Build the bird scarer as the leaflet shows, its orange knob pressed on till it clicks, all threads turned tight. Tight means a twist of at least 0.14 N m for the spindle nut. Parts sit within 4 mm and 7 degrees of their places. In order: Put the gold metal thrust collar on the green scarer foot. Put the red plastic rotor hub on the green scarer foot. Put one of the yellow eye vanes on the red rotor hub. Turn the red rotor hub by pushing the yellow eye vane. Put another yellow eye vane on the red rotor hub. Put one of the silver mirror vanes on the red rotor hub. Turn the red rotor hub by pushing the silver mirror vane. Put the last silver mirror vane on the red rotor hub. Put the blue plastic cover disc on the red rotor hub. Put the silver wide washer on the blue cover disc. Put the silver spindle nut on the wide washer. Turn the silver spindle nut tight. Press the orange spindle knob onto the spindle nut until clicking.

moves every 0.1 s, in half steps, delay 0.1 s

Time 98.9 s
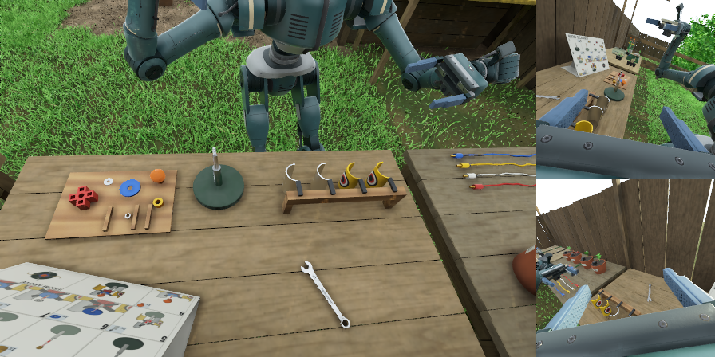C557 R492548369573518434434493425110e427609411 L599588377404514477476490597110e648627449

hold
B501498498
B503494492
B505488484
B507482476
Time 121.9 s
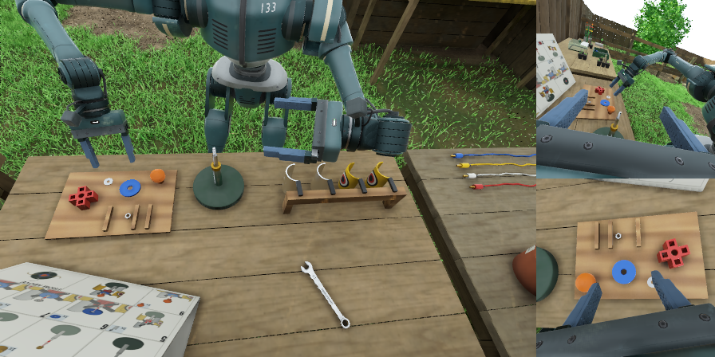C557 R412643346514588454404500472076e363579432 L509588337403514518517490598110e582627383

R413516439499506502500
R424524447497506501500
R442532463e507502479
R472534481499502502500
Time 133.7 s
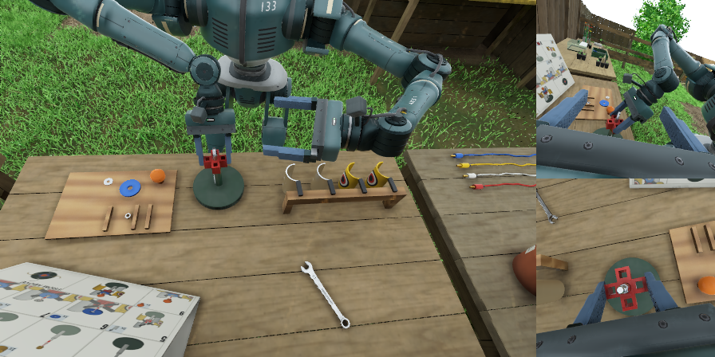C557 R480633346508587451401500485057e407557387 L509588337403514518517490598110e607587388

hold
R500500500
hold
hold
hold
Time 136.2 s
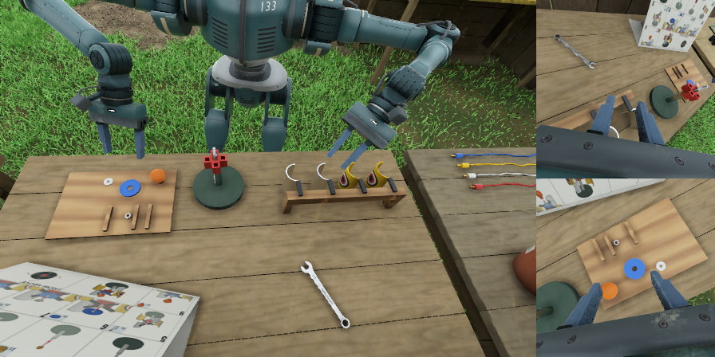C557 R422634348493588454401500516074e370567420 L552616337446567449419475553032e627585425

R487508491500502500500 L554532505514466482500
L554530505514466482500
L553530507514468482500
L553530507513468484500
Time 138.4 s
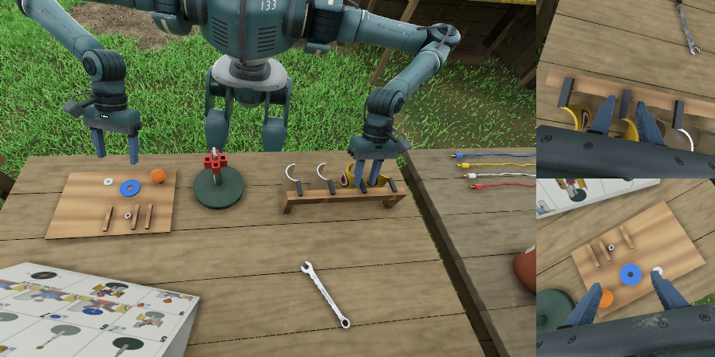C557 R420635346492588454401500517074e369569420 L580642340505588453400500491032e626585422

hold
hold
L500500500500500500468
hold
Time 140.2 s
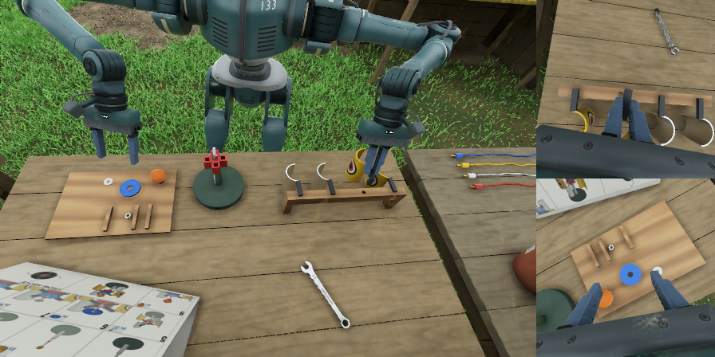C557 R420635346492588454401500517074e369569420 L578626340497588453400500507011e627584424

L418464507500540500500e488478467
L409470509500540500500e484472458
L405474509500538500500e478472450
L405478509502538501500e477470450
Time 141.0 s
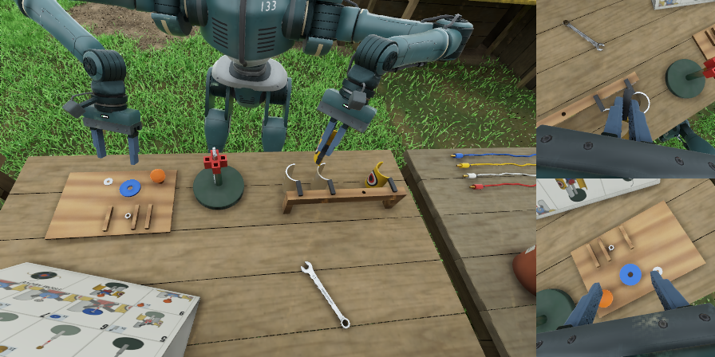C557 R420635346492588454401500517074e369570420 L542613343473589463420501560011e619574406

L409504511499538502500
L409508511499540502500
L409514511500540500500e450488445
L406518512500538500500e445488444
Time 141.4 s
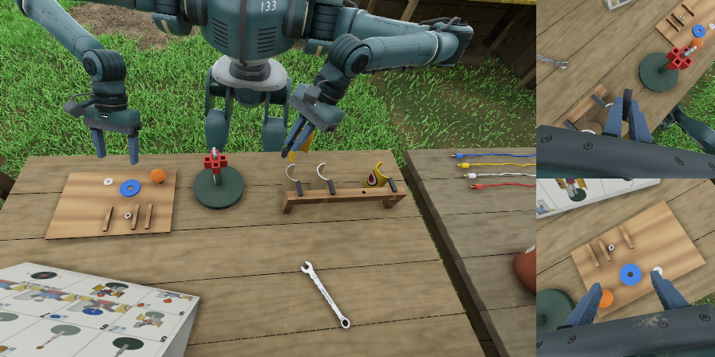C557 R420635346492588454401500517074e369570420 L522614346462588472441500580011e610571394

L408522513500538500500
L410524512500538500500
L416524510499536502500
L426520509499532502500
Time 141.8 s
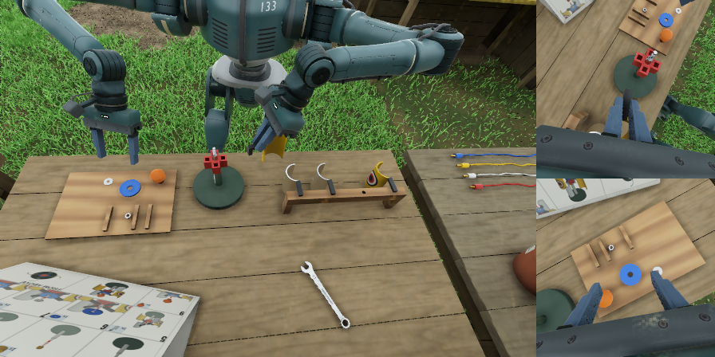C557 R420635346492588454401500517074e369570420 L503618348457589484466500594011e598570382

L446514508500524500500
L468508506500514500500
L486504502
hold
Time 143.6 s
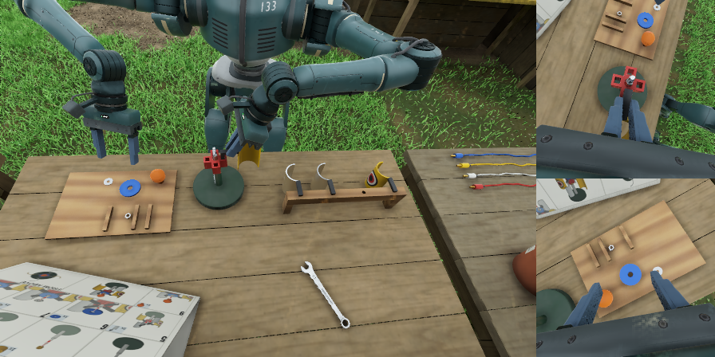C557 R420635346492588454401500517074e369570420 L488625349454588491481500598011e586574374

L500512500
L500512500
L500510500
L500510500e500498500
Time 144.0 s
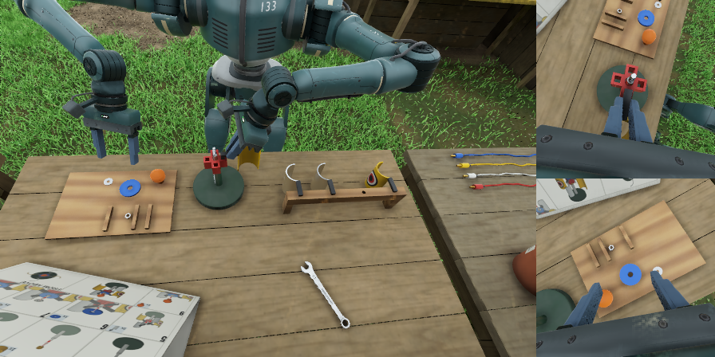C557 R420635346492588454401500517074e369570420 L488628349454588491481500598011e586575374

L500510500e500498500
L500510500
L500510500
L500506500
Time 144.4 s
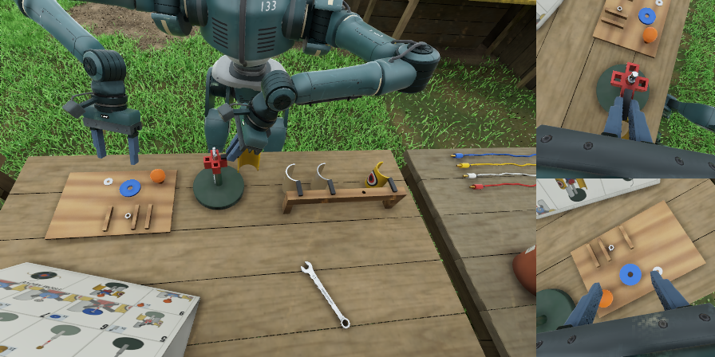C557 R420635346492588454401500517074e369570420 L488630349454588491481500598011e586575374

hold
hold
L500500500500500500500
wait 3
L498500499500500500511
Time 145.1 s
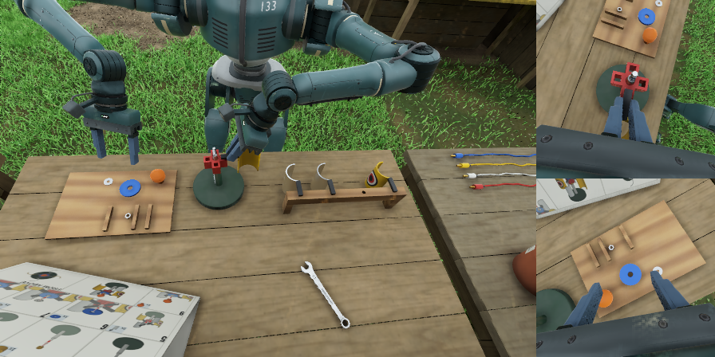C557 R420635346492588454401500517074e369570420 L488630349454588491481500598011e586575374

hold
hold
hold
L503500495500500500514
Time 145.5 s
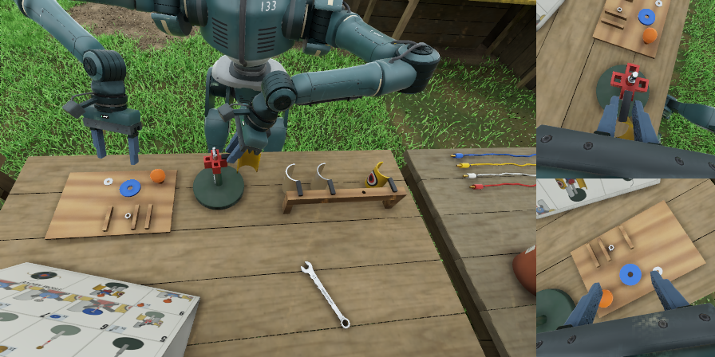C557 R420635346492588454401500517074e369570420 L488630349454588491481500598022e586575374

L506500485501500498500
L509500473501504498500
L508498463500510500500
L503498456500514500500
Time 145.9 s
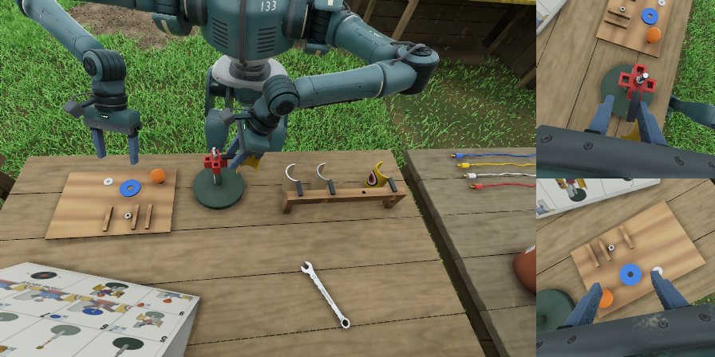C557 R420635346492588454401500517074e369570420 L489630345454588492483500599036e586576373

L494500456500516500500
L484500458500516500500
L473498461500516500500
L469500468500514500500
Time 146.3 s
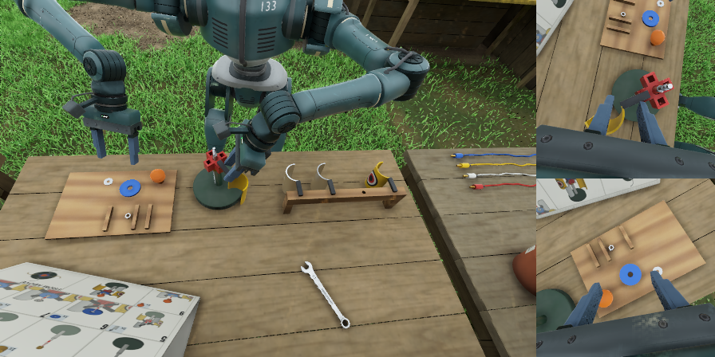C557 R420635346492588454401500517074e369570420 L487629335453588498494500600036e582579371

L473500479500510500500
L481500488500508500500
L489500494
hold
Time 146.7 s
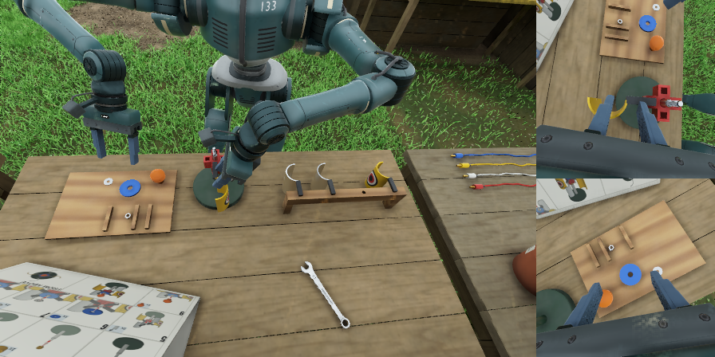C557 R420635346492588454401500517074e369570420 L482629332453588502502499600036e574580368

hold
hold
hold
L500484500
L501466498498498499500
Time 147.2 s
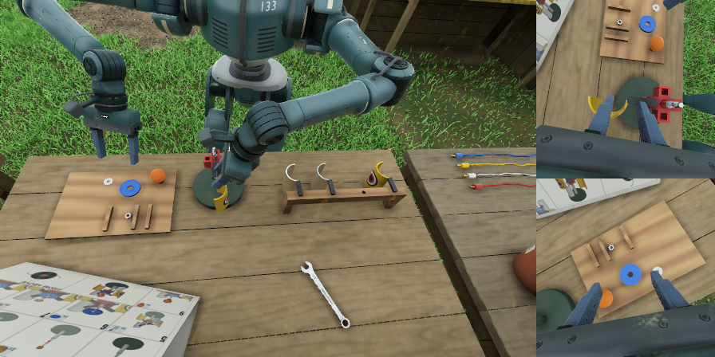C557 R420635346492588454401500517074e369570420 L482629331453588501502499600036e573580368

L507446499498488499500
L518440500500476500496
L550464504500468500500
L580496506500464500500e578480536
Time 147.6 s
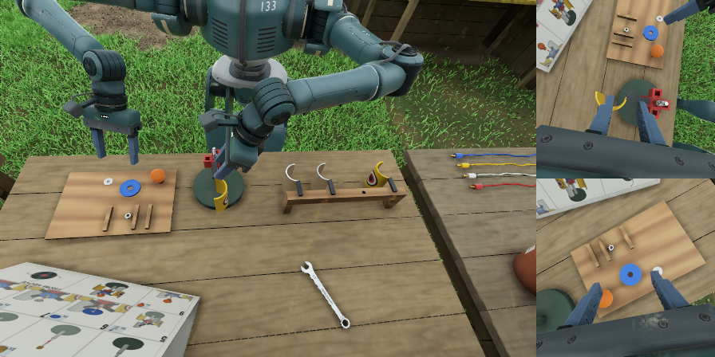C557 R420635346492588454401500517074e369570420 L485618331454588495490500600032e575575369

L597512508500462500500
L599514509500462500500
L599514509500462500500
L599514509500462500500
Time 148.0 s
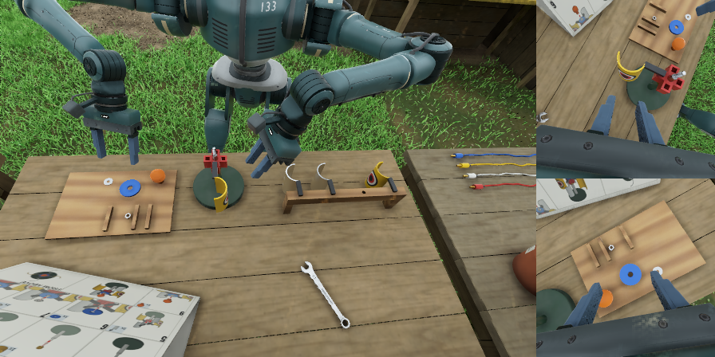C557 R420635346492588454401500517074e369570420 L505620333457588482463500593032e593572378

L599516509500462500500
L599516509500462500500
L599516509500462500500
L599514509501462498500e553508564
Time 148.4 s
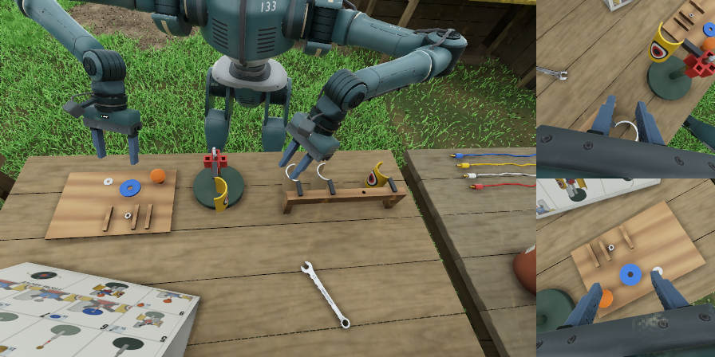C557 R420635346492588454401500517074e369570420 L526624335463588471439500579032e608575391

L599514509501462498500
L601514510500462500500
L603516511502460501500
L601516510501462498500
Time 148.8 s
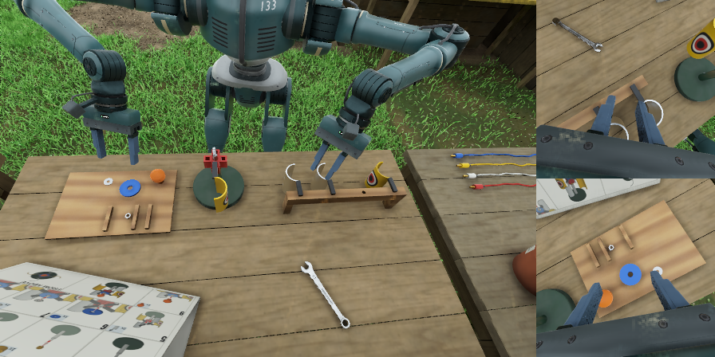C557 R420635346492588454401500517074e369570420 L547627337472588461419500559032e619578405

L600514512501462498500
L600514512500462500500
L603514511500462500500
L603516511500462500500
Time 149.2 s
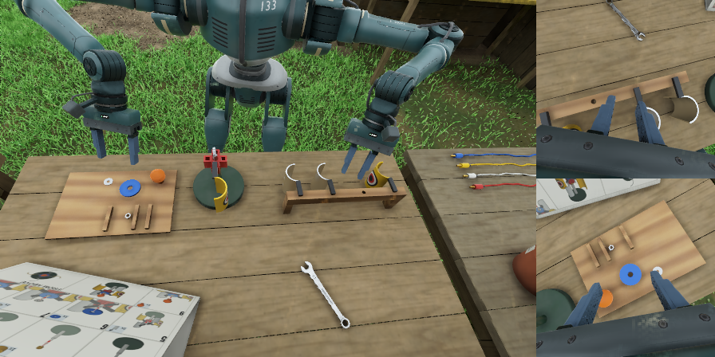C557 R420635346492588454401500517074e369570420 L569630339484588455406500534032e626583420

L603514511500460500500
L600514512501462498500
L593512512501464498500
L583512509500468500500
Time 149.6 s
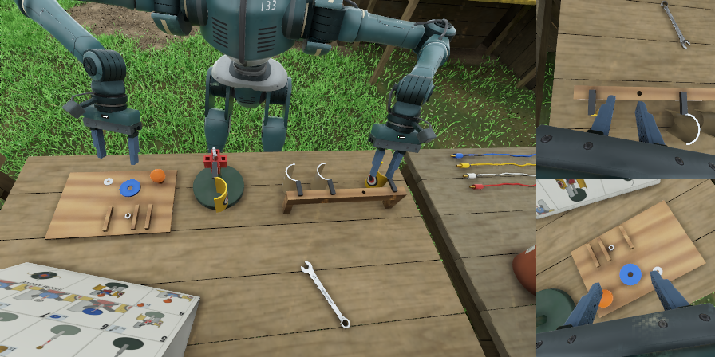C557 R420635346492588454401500517074e369570420 L590633341497588453400500506032e628587432

L562510507500476500500e501512528
L538506504500486500500e501510516
L517502502e500504509
Le497500501
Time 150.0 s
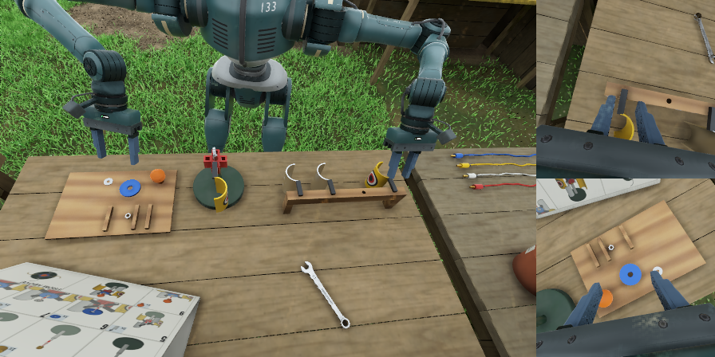C557 R420635346492588454401500517074e369570420 L602634343504588453400499491032e629589438

hold
hold
hold
hold
L501510498
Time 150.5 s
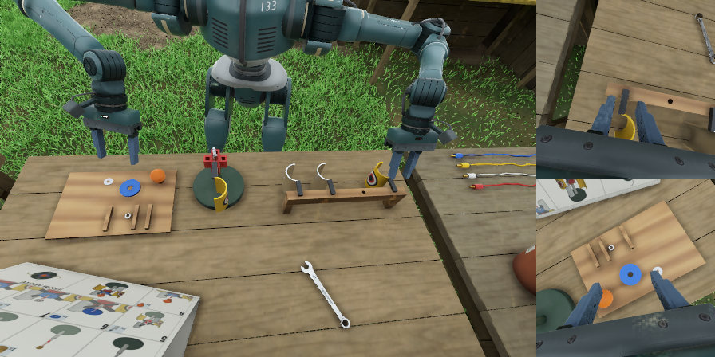C557 R420635346492588454401500517074e369570420 L602634343504588453400500491032e629589438

L500522496
L500532496
L500536496
L501532498
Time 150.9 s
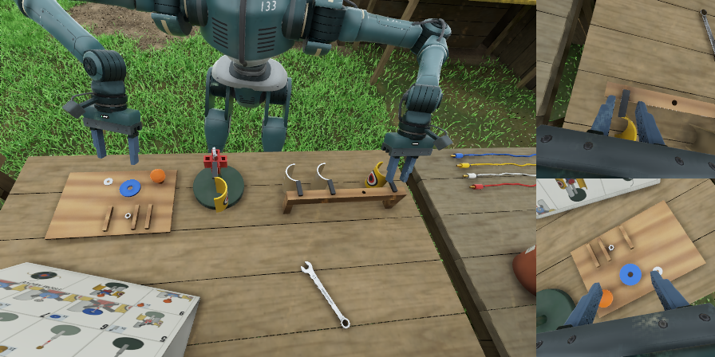C557 R420635346492588454401500517074e369570420 L602639342504588453400500491032e629589438

L501522498
L500512500
hold
hold
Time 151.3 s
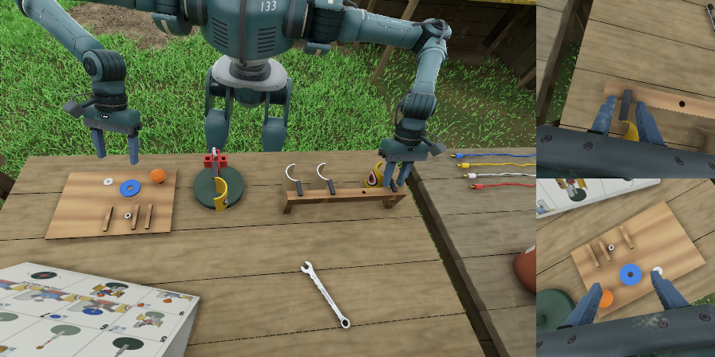C557 R420635346492588454401500517074e369570420 L602644342504588453400500491032e629589437

hold
L500498500500500500468
hold
L500500500
hold
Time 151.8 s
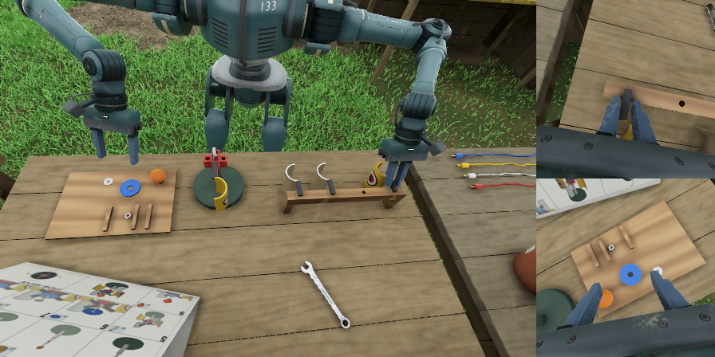C557 R420635346492588454401500517074e369570420 L602643342504588453400500491014e629589437

hold
hold
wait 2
L500486500
L500468500
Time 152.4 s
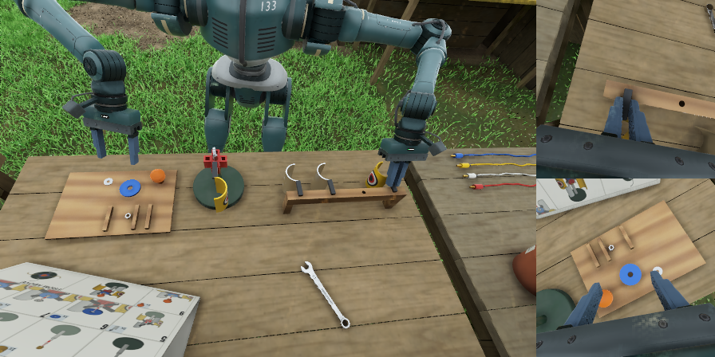C557 R420635346492588454401500517074e369570420 L602643342504588453400500491011e629589437

L500446500
L497432501
L484418501
L462414503
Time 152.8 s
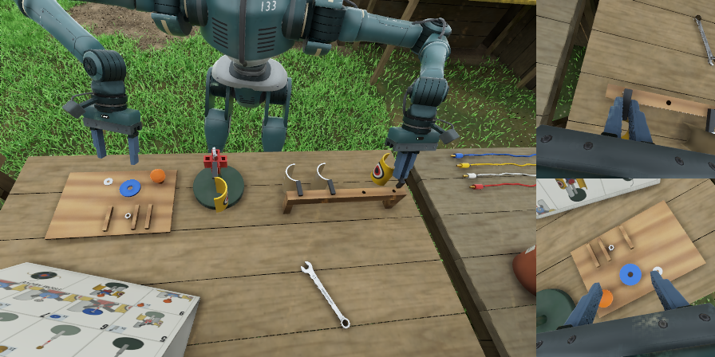C557 R420635346492588454401500517074e369570420 L602631342504588453400500491011e629588437

L431434507
L404460511
L390476512
L388478511e484470435
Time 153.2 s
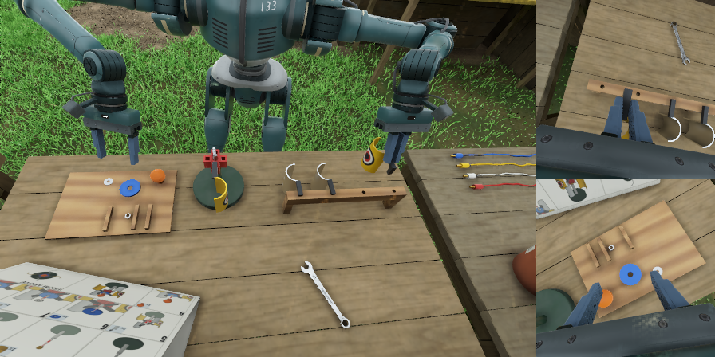C557 R420635346492588454401500517074e369570420 L586619344504588453400500491011e628586430

L390480512e479462428
L390480512e471456422
L387486513500502500500
L387488513
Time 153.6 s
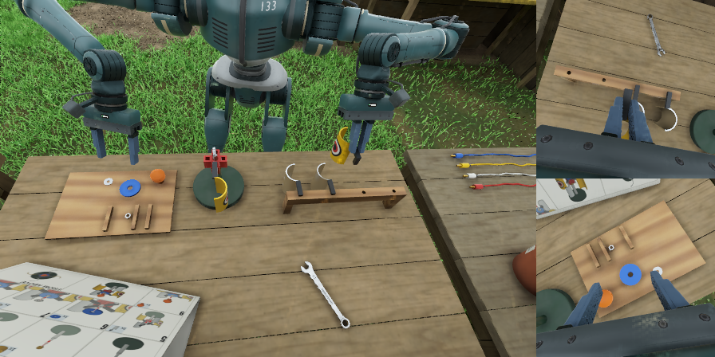C557 R420635346492588454401500517074e369570420 L562615347504588453400500491011e624578415

L387492513
L387494513
L387500513e418456414
L385504512e409458419
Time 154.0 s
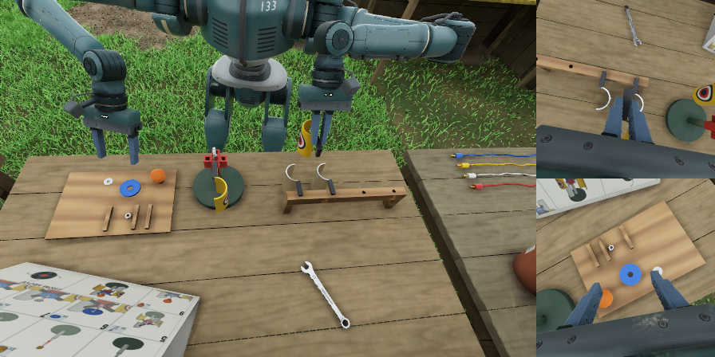C557 R420635346492588454401500517074e369570420 L538613350505588453400501492011e611569396

L387508513e401466426
L387514513
L388518511
L388520511
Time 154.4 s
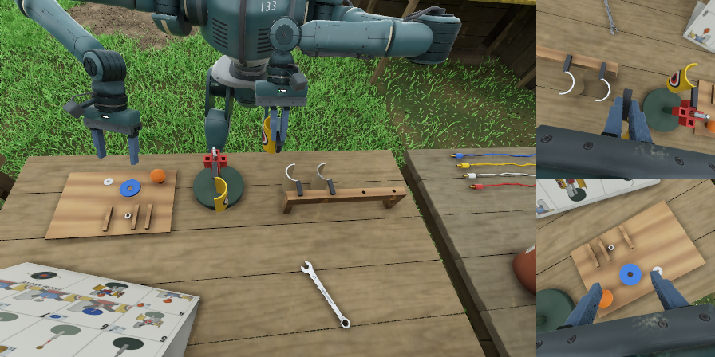C557 R420635346492588454401500517074e369570420 L514615352505588453400501491011e590562380

L389520514
L391522515e388498469
L397520512e393500480
L407518510e407504488
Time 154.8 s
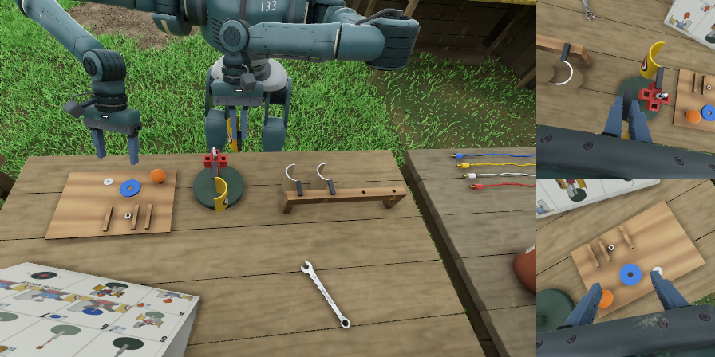C557 R420635346492588454401500517074e369570420 L491620355505588453400501491011e565561370

L433514508
L459508506
L481504501
hold
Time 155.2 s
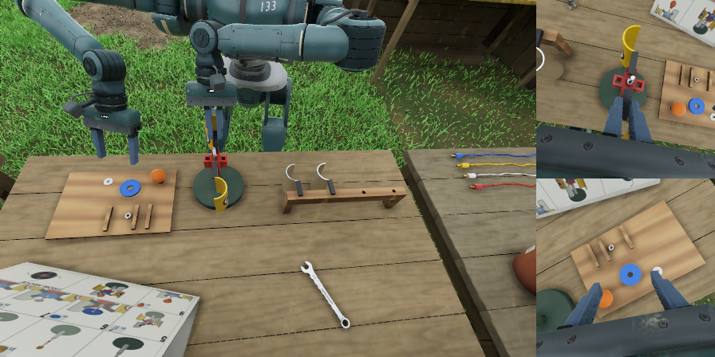C557 R420635346492588454401500517074e369570420 L478623357505588453400501492011e550562369

hold
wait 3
L503502499
L504506497
L504508497
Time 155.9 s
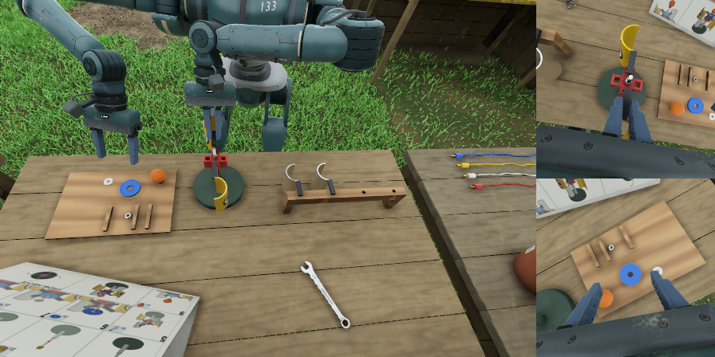C557 R420635346492588454401500517074e369570420 L478623357504588453400501492011e549562368

L502510496
L501512498
L501512498
L500512500
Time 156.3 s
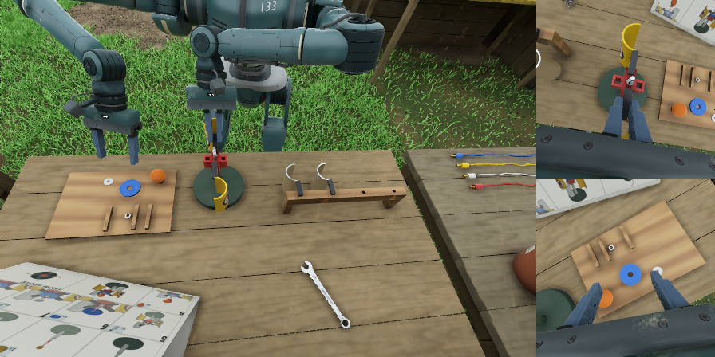C557 R420635346492588454401500517074e369570420 L479625356504588453400501492011e549563368

L501512498
L501512498
L501512498
L501512498500500500500
